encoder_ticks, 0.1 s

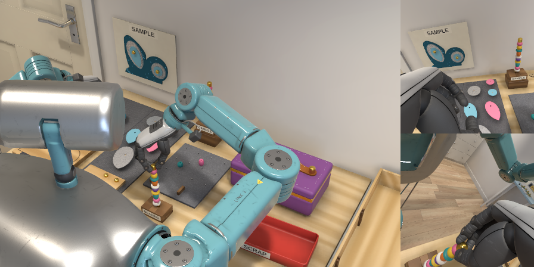R joints 102 12 -82 86 118 -74 -51, 428 59 173, 0 0 -100, -55 84 0, 4, tips 15 37 123, 24 57 125, 6 56 124. L joints 49 60 -12 127 62 -87 72, 512 281 220, 17 -47 -87, -94 -35 0, 10, tips 18 -29 106, 18 -65 108, 6 -44 74. Torso joints 226. Base. Camera -341 -551 1026, 68 41 -61, 52 -85 0
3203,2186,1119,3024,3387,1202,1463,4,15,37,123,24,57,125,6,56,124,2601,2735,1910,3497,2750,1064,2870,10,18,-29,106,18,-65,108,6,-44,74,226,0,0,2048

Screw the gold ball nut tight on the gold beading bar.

3229,2250,1086,3147,3293,1336,1727,0,17,50,118,23,50,122,6,50,121,2601,2736,1910,3497,2750,1064,2870,10,18,-29,107,18,-65,107,6,-44,74,226,0,0,2048
